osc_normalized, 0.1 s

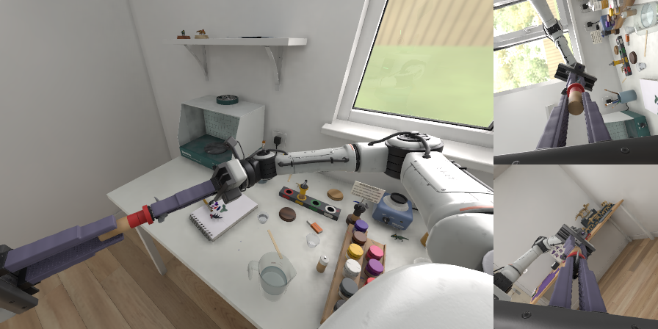R 431 -52 318, 0 100 0, 57 0 -82, 10. L 430 26 318, 1 -100 0, 8 0 -100, 22. Base. Head -35 34. Camera 142 -51 580, 68 -47 -56, -57 -82 0

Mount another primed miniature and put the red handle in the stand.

[0.000, 0.000, 0.000, 0.000, 0.000, 0.000, 1.00, 0.000, 0.000, 0.000, 0.000, 0.000, 0.000, 0.27, 0.000, 0.000, 0.000, 0.000, 0.000]
